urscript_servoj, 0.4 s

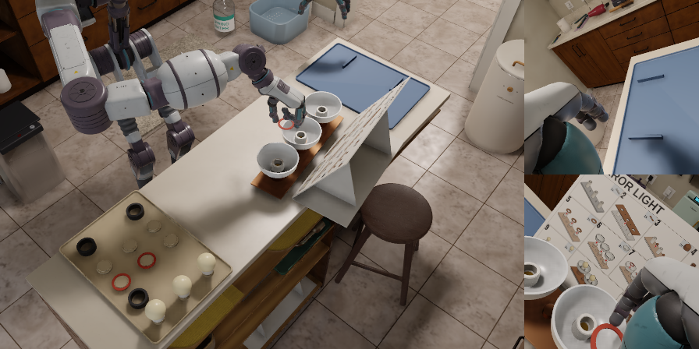R joints 105 19 -86 99 56 -68 52, 714 179 160, -1 1 -100, 84 55 0, 30, tips 21 22 153, 22 90 155, 9 55 91. L joints 119 119 -94 137 56 -77 66, 382 613 194, 0 0 -100, -70 -71 0, 119, tips 22 22 148, 30 -138 149, 6 -138 150. Torso joints 489. Camera 1557 -551 1267, -50 38 -78, 60 80 0
servoj([1.8352, 0.3273, -1.5018, 1.7280, 0.9832, -1.1843, 0.9059]) # right
rq_move(190) # right
set_thumb([0.021, 0.022, 0.153]) # right
set_index([0.022, 0.090, 0.155]) # right
set_middle([0.009, 0.055, 0.091]) # right
servoj([2.0753, 2.0834, -1.6475, 2.3930, 0.9698, -1.3491, 1.1469]) # left
rq_move(0) # left
set_thumb([0.022, 0.022, 0.148]) # left
set_index([0.030, -0.138, 0.149]) # left
set_middle([0.006, -0.138, 0.150]) # left
set_torso([0.489])

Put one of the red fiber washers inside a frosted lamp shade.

servoj([1.8491, 0.1240, -1.5058, 1.5933, 0.9643, -1.2182, 0.9592]) # right
rq_move(196) # right
set_thumb([0.021, 0.024, 0.153]) # right
set_index([0.022, 0.089, 0.154]) # right
servoj([2.0755, 2.0842, -1.6489, 2.3928, 0.9695, -1.3467, 1.1468]) # left
set_thumb([0.021, 0.022, 0.147]) # left
